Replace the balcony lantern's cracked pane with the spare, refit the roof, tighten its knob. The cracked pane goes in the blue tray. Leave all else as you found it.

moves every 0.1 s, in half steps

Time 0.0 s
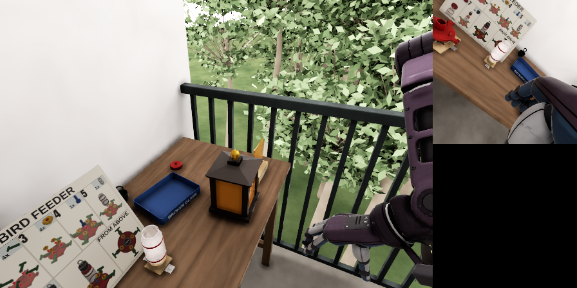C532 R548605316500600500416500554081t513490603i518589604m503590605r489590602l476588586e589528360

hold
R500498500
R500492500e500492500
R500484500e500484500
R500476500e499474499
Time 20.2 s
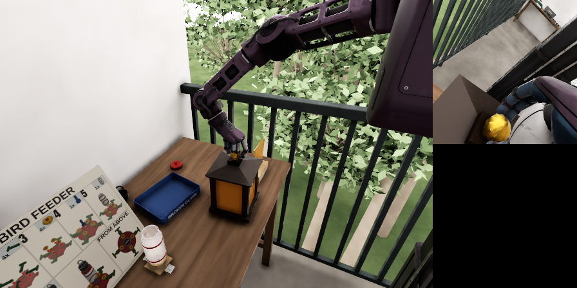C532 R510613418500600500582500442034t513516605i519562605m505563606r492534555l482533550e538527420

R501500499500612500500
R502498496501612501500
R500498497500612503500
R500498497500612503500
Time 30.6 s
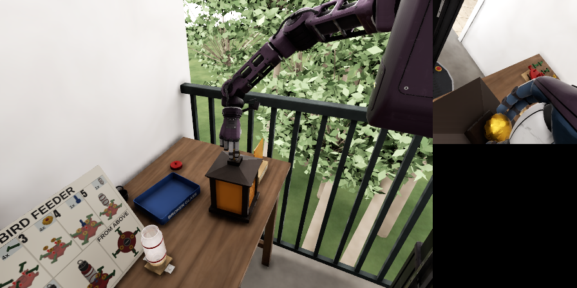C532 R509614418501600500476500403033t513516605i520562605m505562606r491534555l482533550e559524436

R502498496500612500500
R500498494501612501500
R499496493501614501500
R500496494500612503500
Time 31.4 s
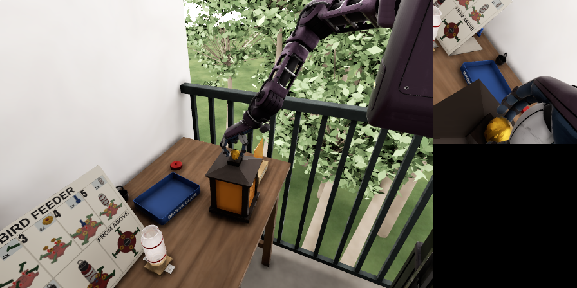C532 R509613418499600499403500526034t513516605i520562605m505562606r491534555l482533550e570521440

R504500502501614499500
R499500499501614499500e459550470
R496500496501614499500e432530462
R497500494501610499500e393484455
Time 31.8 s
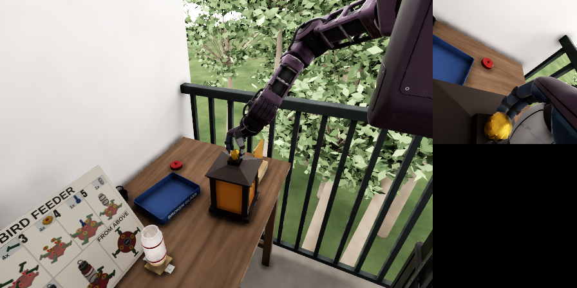C532 R510613418501600499451501587033t513516605i520562605m505562606r491534555l482533550e563531435

R497498497503592500500e386456454
R496496501504570502500e412456462
R497496503503540500500
R499496501
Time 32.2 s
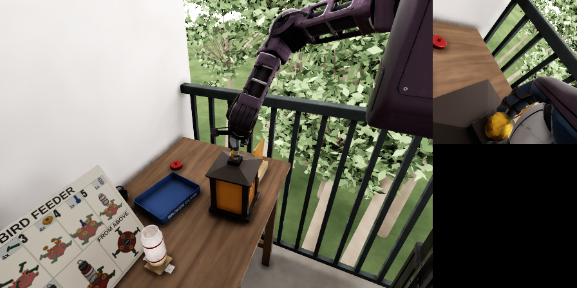C532 R510613418500600500500500600034t513516605i520562605m505562606r491534555l482533550e546524428

R500498500500502500500
hold
hold
R497500497503498500500t500506500i500495500m501494500
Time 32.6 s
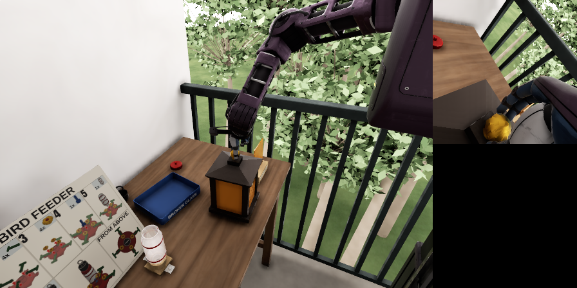C532 R510613418500600499501501600034t513516605i520562605m505562606r491534555l482533550e546524428

R497500497501494501500
R500500497500488500500i500495500m500494500e499492501
R501498499500480500500t500501500i500497500m500498499
R500498497500466500500t500508498i499496499m500495498r500500499l500500499
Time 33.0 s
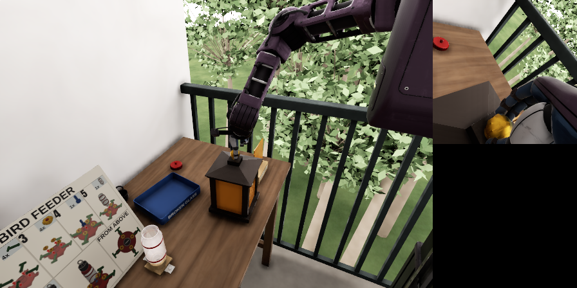C532 R510613418500600500493500600026t513520605i520558606m505558606r491534555l482533550e546523428

R500500497500448500500t501517495i499493498m500492496r500500497l501500498
R500500497500420500500t501522493i499490497m499490496e550498533
R500498497500398500500l501500498e589510548
R500498497500386500500i499490497m500489496r500500498l501500498e611516552
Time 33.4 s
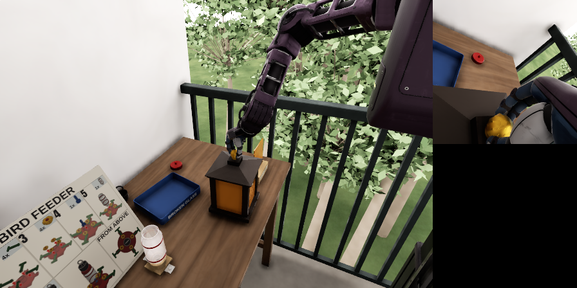C532 R510614418501600500446501584022t513522604i520557605m504557605r492534553l482533548e556523434

R500498497500384500500t501517495i499492498m501490497r500500498e612512543
R499498499500386503500t501519494i499491498r500500498l500500498
R499498499500384503500t501520493m500489496r500500498l500500498
R497498497500382500500t501521493r500500498
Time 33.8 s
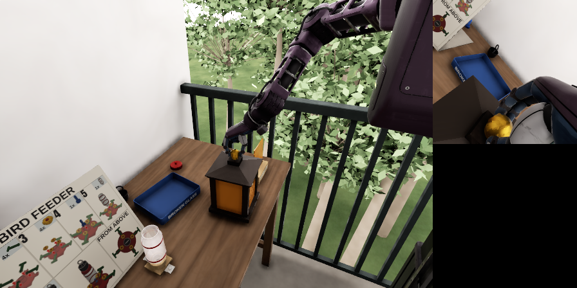C532 R510613418500600500402500518022t513522604i521556605m506557605r492533551l482533546e572522441

R497498497500384500500i498491497r500500498l500500498
R497498497499384499500
R497496497499384499500
R496496496500386500500e460512483
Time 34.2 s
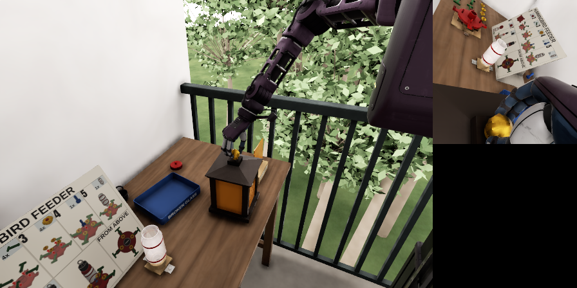C532 R510613418500600500419500441022t514521604i520556605m505556605r492533549l482533544e565516440

R496496496500384500500t500521493r500501499l500501499e471542481
R499498496501384499500m500492497
R500498497500386497500e441540460
R499498496499386499500e432540451
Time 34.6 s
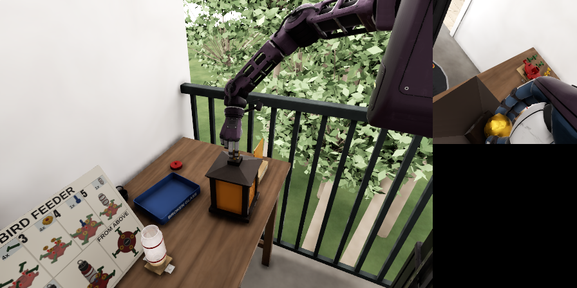C532 R510613418500600500488500401022t514522604i520557605m505556605r492534548l482534543e556523434

R499498496500386500500
R499498496500386500500t499521493m500490496r500501499l500501499
R499498496501384499500
R497498494501384499500e433494440
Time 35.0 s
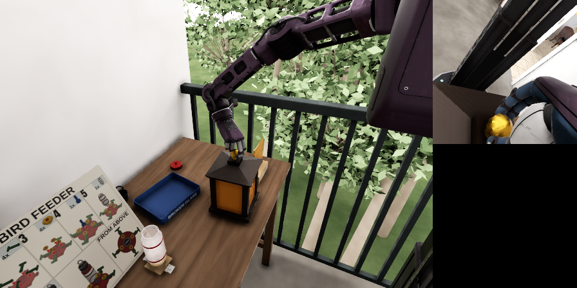C532 R510613418500600500563500422022t513522604i520557605m506557605r492535547l482535543e542528423

R497498494500384500500
R500496494500384500500m499489496r499501500e453470462
R500496494500384500500
R502498496500384500500
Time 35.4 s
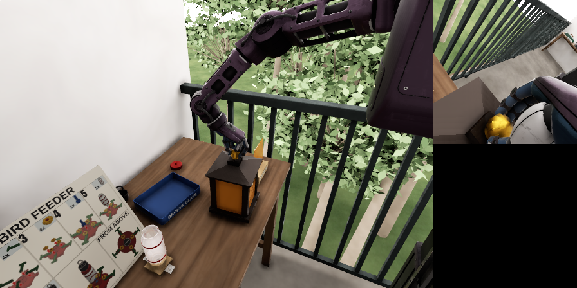C532 R510613418500600500600500493022t512522604i520557605m505557605r491536547l482535542e532523415

R502498496500386500500e486468494
R502498496501384501500e497474506
R502498496501386501500e505482514
R502496496500384500500e518484525
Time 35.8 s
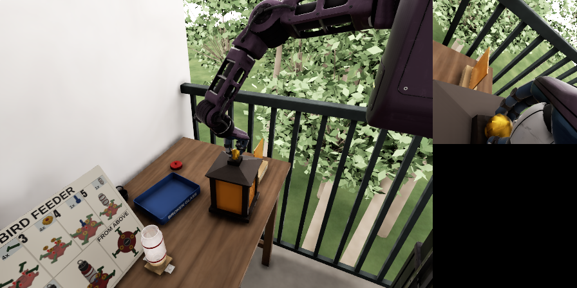C532 R510613418500600500574500567022t512522604i520557605m505557605r491536547l481535542e531518416

R501496499500386500500
R501498499500386500500e516478523
R501498499500384500500e531486536
R501498499500384500500e552498553
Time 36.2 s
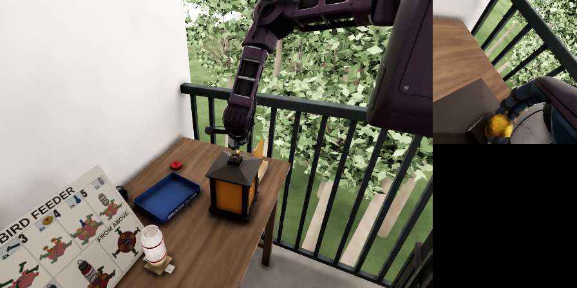C532 R510613418501600500502500600022t512522604i520557605m505557605r491536547l481535542e535514421

R501498499499390501500e567504560
R501496499500406503500e566506553
R501496499500430503500e552502539
R500498497500462500500
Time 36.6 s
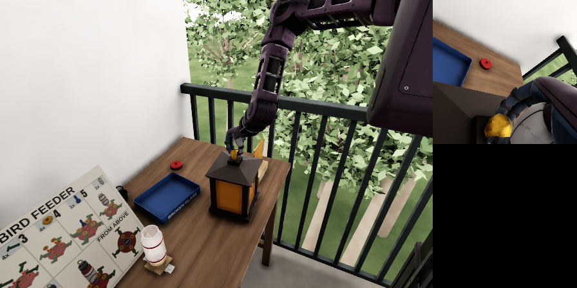C532 R510613418500600500440500580022t512522604i520557605m505557605r491536547l481535542e547515431

R499498499500486500500
hold
Rt500514496i499493498m501492497
hold
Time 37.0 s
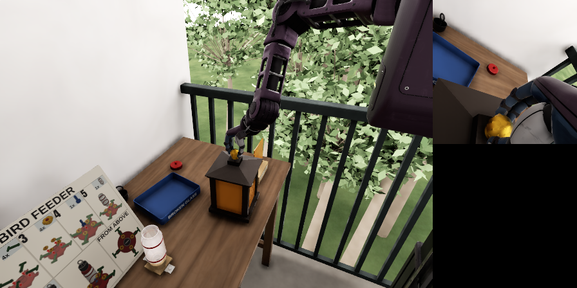C532 R510613418500600500435500576022t512522604i520557605m505557605r491536547l481535542e548515432

hold
Ri499494499
R501496499
hold
hold
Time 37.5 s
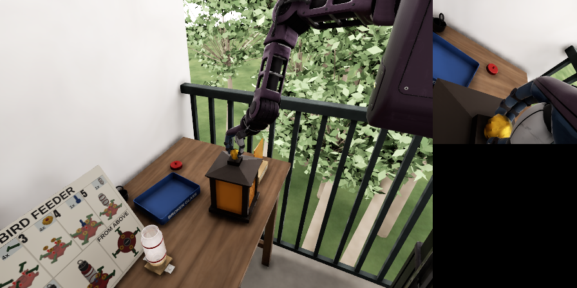C532 R510613418500600500435500576023t512521604i520557605m506557605r491536547l481535542e548515432

R501496499500502500500t500512497i499495499m500494498e511506506
R501496499500506500500t500504499i500498499m500498499e515512508
R501496499500514500500t500499500i500501500m500501500e514516506
R501496499500526500500t500497500i500503500m500503500e511520503
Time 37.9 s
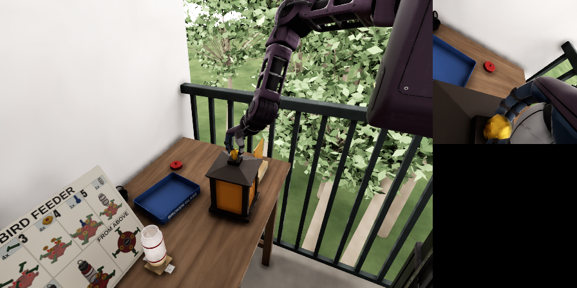C532 R510613418500600500441500581026t512519605i520558605m506558606r491536547l481535542e550517433

R500498497500548500500t500496500i500505500m500505500
R500498497500570500500
R502500496500590500500e464522470
R502500496500604500500r500499502l500500501e442506456
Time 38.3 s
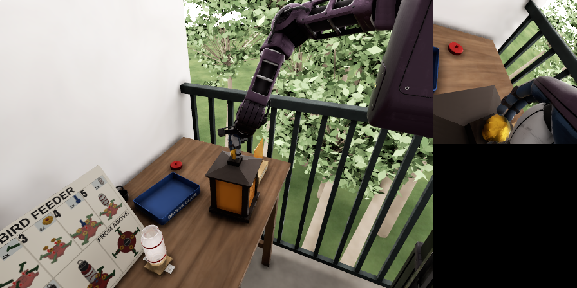C532 R510613419500600499489501599033t512516604i520562605m506562606r491536547l481535542e548522430

R499500496501612499500r501497503l501498504e426484444
R497498497501614499500r500499505l500499503e435480445
R497498497501614499500l501498505e451492453
R500498497500614500500t501500500r500500503e469506466
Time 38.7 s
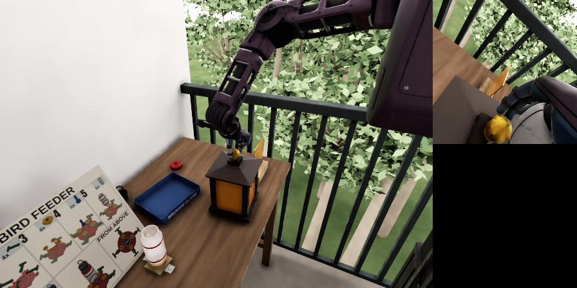C532 R510613418500600500563500578034t512516604i520562605m506562606r491534552l482533547e535519420

R501498499500614500500l501499503
R501498499500614500500r500500502e496522487
R502498496500614500500r500500502l500500501e495520489
R500498494500614500500l500500501e497514491
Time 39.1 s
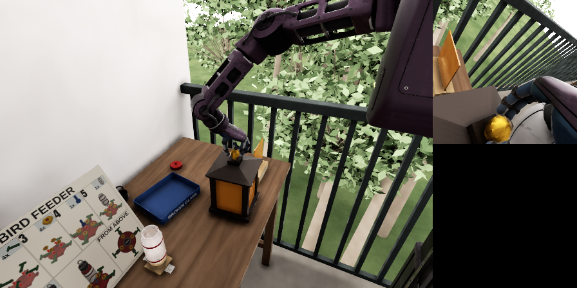C532 R510613418500600500600500508034t513516604i520562605m506562606r492534554l482532549e533523416

R502498496500612500500
R500500497500610500500r500500501e523516516
R501500499500612500500
R500500497500614500500
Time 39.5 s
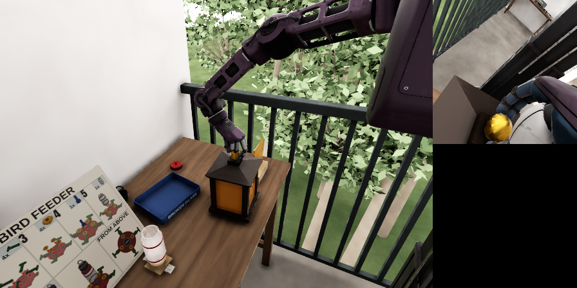C532 R510613418501600501576500435034t513516604i520562605m506562606r492534555l482532550e537526419

R502498496499614501500
R502498496500614503500
R503498497501614501500e586492565
R501498499500614500500
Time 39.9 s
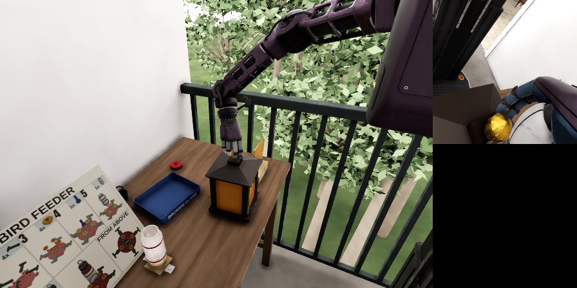C532 R510613419501600501506501400034t513516604i520562605m506562606r492534555l482532550e551525431

R500496497499612501500
R499498496500614503500
R500498494500612503500
R500496494500612503500
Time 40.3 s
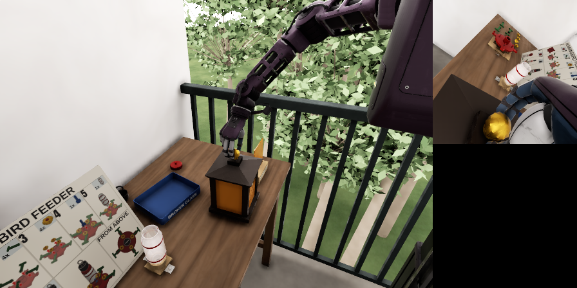C532 R509613419501600500432500426034t513516604i520562605m506562606r492534555l482532550e566521439

R500496494500612503500
R500496494499612501500e493464504
R499498496501612501500e494492500
R501500499501614499500e514526500
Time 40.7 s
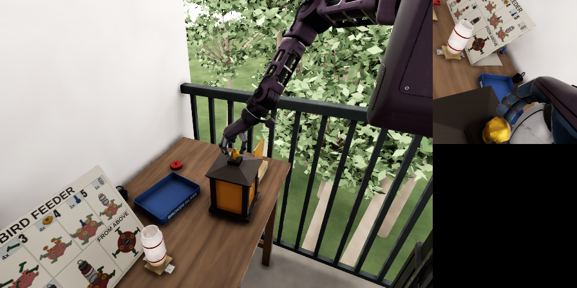C532 R509613418499600500400499497034t513516604i520562605m506562606r492534555l482532550e567515441

R503500500501614499500t500501500e534562498
R504500502501614499500
R504500502501614499500
R500500497501612501500e460548472
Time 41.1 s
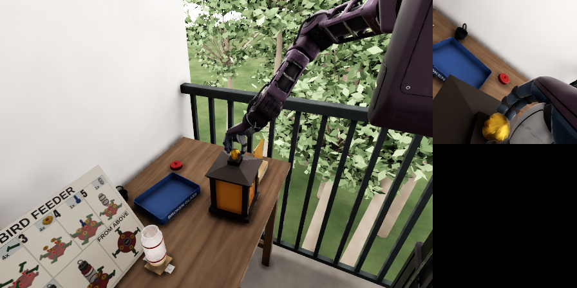C532 R510613419500600499428501570033t513516605i520562605m506562606r492534555l482532550e569527439

R497500494501614501500e433530464
R497500494501610499500e393484455
R496498498503592500500e386456454
R494496503504570502500i499500500e411456460
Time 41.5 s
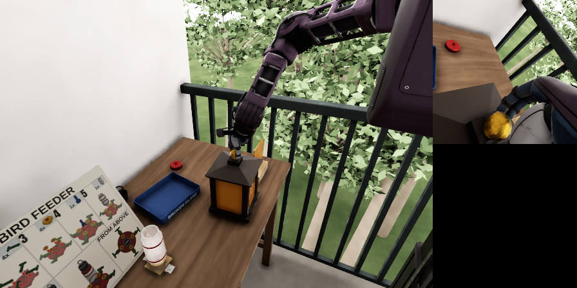C532 R510613418500600499490501599033t513516605i520562605m506562606r492534555l482532550e551526431

R496496501503540500500
hold
hold
hold
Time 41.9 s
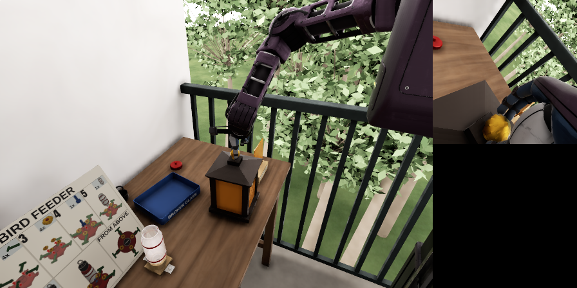C532 R510613418500600500502500600033t513516605i520562605m506562606r492534555l482532550e546524428

hold
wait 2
R500500497
hold
hold
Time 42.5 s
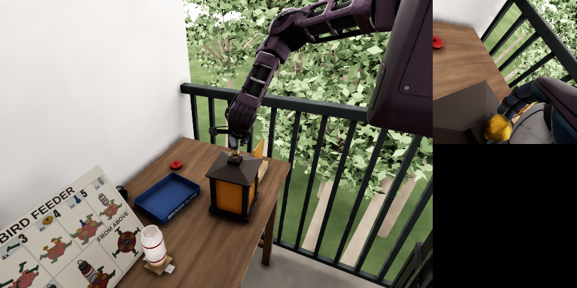C532 R510613418500600500501500600033t513516605i520562605m506562606r492534555l482532550e546524428

hold
R500500497500498500500t500505500i500496500m500494500
R501500499500496500500
R503500497500490500500t500505500i500496500m500494500
R503500497500482500500t500499500i500496500m499499499e501490504
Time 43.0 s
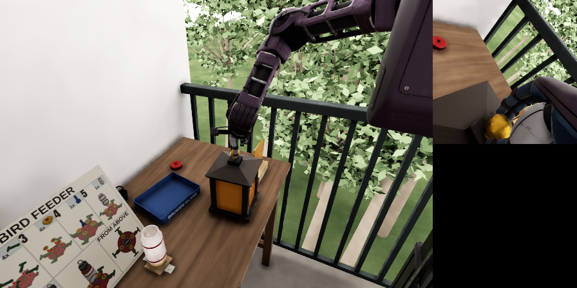C532 R510613418500600500496500600026t513519605i520559605m506558606r492534555l482532550e546524428

R501500499500464500500i500496500
R500498497500446500500t500505499i500499500m500497499
R500498497500420500500t500514497i500496499m500493498r500500498l500501499e551498534
R500498497499400501500t501517496i499494498m500492498l501500498e589512548
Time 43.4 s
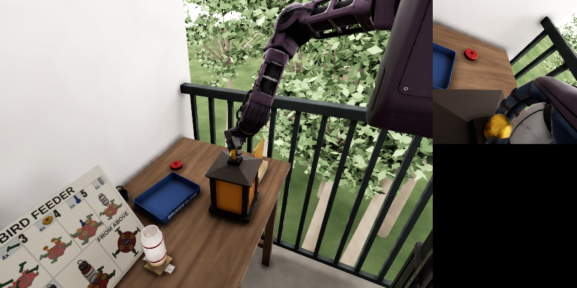C532 R510613418501600500454501589024t513521604i520557605m505556605r492534555l482533549e550522432

R500498497499386501500m500492497r500500497e614518552
R500498497501386501500t501516496i499493498m500491497l501500498e613514542
R500498497501384501500t500518495i499492498m500490497r500500498l501500498
R499498499500384503500t500520494i499490497m500489496r500500498
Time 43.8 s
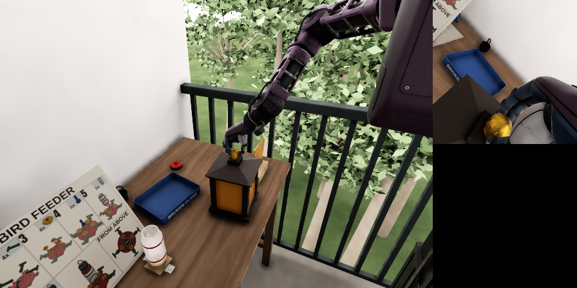C532 R510613418500600500404500528023t514522604i520557605m505556605r492534552l483533547e570523440

R499498499499384501500t500519494r500500498l500500498
R500498497500386500500r500500498l500500498
R499498496500384500500i499491498r500500498
R499498496500384500500
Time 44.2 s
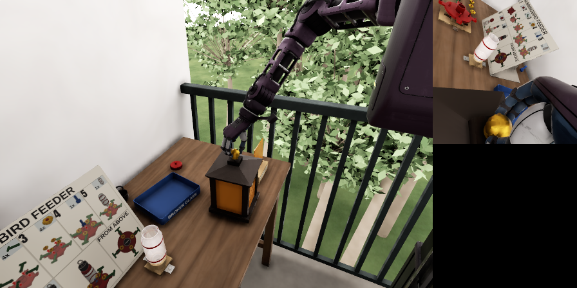C532 R510613418499600501414500449022t514521604i520557605m505556605r492533550l483533545e568516441

R499496496499386499500r500501498l500501499e460512483
R499496496499384499500e464538479
R500498497500386497500e460548472
R502498496501384499500
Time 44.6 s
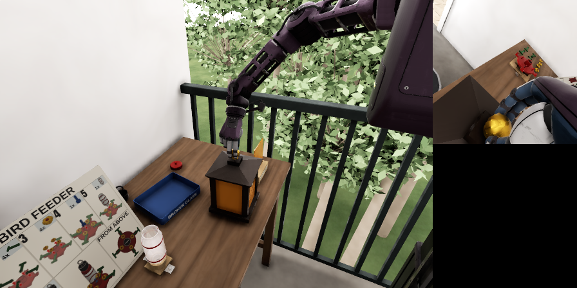C532 R509613418500600500477500403022t514522604i520557605m506556605r492534548l482534544e560522437

R502498496501384499500e435538454
R502498496500384500500
R503498497500386500500t500517495i498492498m499490496r500501499l500501499
R503498497501384499500t500515495i499494498m499491496
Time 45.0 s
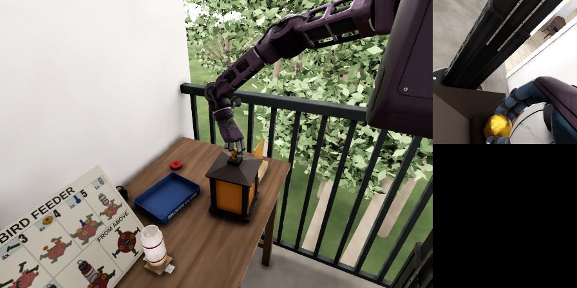C532 R510613418499600500555500417022t513521604i520557605m505556605r492535548l482534543e546528427

R500498497501386499500t500513497m500492497e431492441
R500498497501384499500i499495498r499501499
R500498497500386500500e455472460
R501498499500384500500t500516495i499493498m500491496
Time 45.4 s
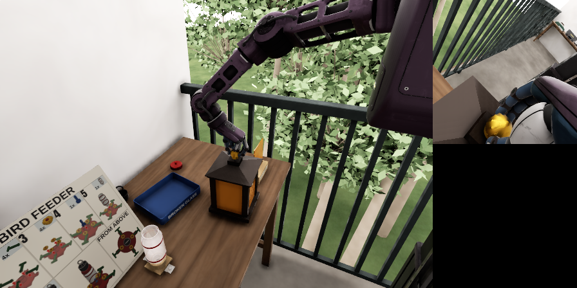C532 R510613418500600500598500483023t513521605i520557605m505556605r491536547l482535543e534525417

R501498499500384500500
R501498499501386499500t501517495m500490496e486470494
R503498497500386500500t502519494i499492498m500489496e496472504
R503498497500386500500t502520494e505480514
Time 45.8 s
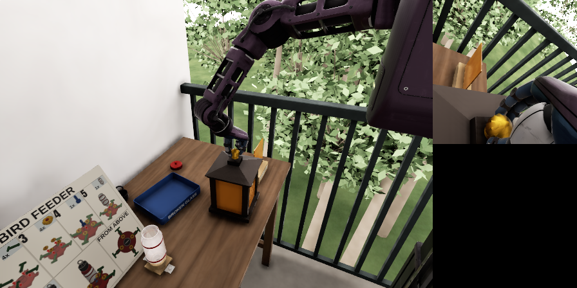C532 R510613418500600500580500560022t512521604i520556605m505556605r491536547l482535543e531519415

R501498499500386500500e519486526
R500498497501386501500t502520494
R501496499501386501500e520478528
R501496499500384500500e540492542
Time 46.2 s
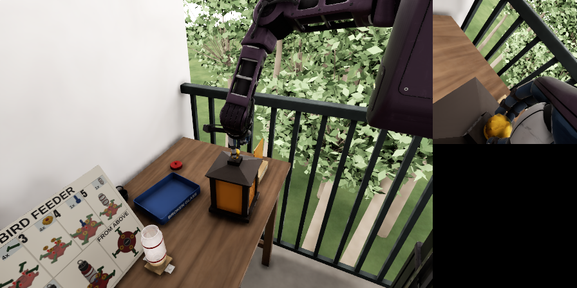C532 R510613418500600500512500599022t513521604i520556605m506556605r491536547l482535543e534515420

R500496497500386500500e564506560
R500496497499390501500e585516568
R501496499500408503500e586520560
R501496499500430503500e572512545
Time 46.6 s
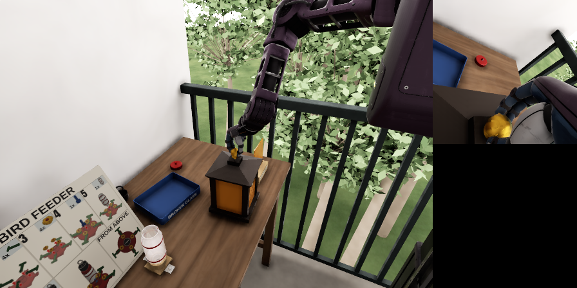C532 R510612418500600500445500583022t513521604i520557605m506556605r491536547l482535543e549517432

R500496497501462501500
hold
R499498499500498500500
Rt503516495i498493498
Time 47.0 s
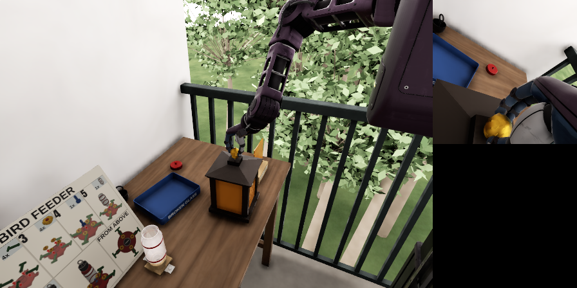C532 R510612418500600500435500576022t513522604i521557605m506556605r491536547l482535543e553517434

Rt502513497i498495499m499491497
hold
hold
Rt500514496
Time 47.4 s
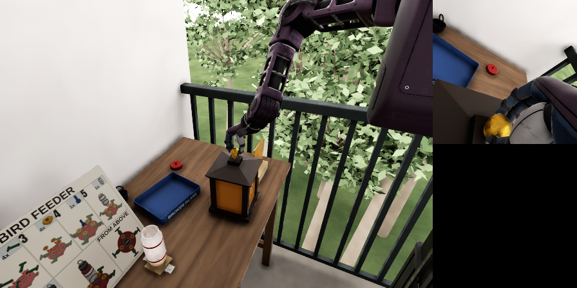C532 R510612418500600500435500576023t514521605i519557605m504555605r491536547l482535543e553517434

hold
hold
R501474499500504500500e519494512
R501454499500514500500e525490515
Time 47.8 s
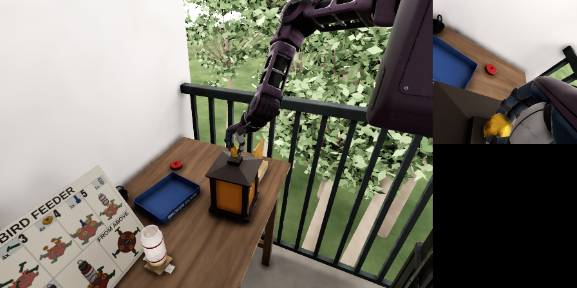C532 R510609419500600500437500578023t514521604i519557605m504556605r491536547l482535543e555517435

R501456499501542501500
R500476497500572500500t499515496i500494498m500491496e469506482
R499490496500594500500t499517495i499493498e439500464
R496494496501602499500t500519494i499492498m500489495e422484452
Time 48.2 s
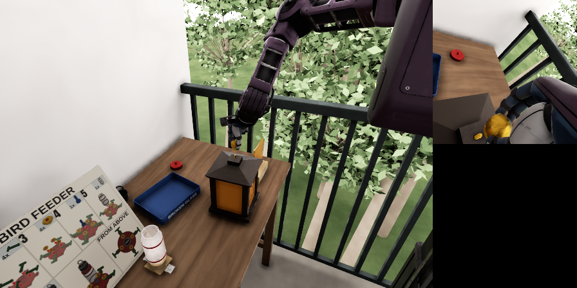C532 R510605419500600500484500599022t514521604i520557605m504556605r491536547l482535543e551516433

R497494497501606499500t500520494i499492498e424478448
R500494497500606500500e434476450
R501494499500608500500e442470450
R501494499501608499500e451476453
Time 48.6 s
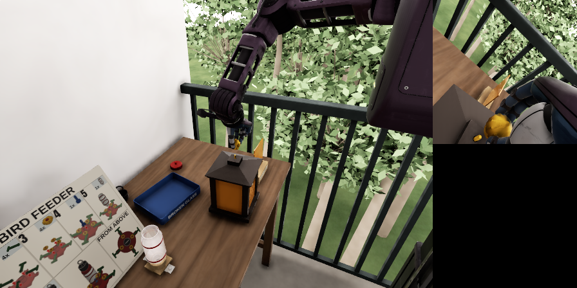C532 R510604419500600499554501584022t513521604i520557605m504556605r491536547l482535543e537512423

R499492499503608500500e471492469
R500494497501606501500e486508485
R504496502500606500500
R511498506500606500500e514520512
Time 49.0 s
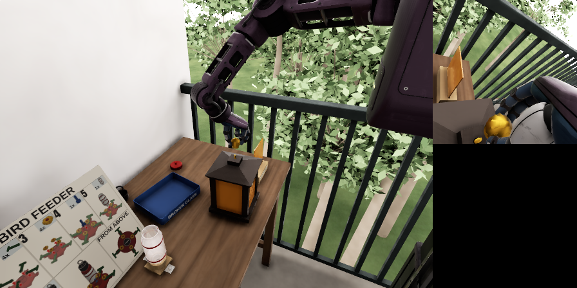C532 R510603419500600500597500524022t513521604i520557605m504556605r491536547l482535543e533512419

R518498511500608500500e525520523
R519498512500606500500e534516531
R521500513499606501500e543516540
R521502513499604501500e552514544
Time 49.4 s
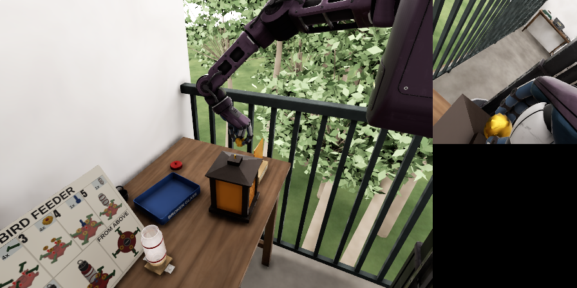C532 R514603422500600500587500451022t513521604i520557605m504556605r491536547l482535543e540516425

R521500513500606500500e565510549
R521500513500606500500e576510552
R521500513500606500500
R522500512500606500500e599504550
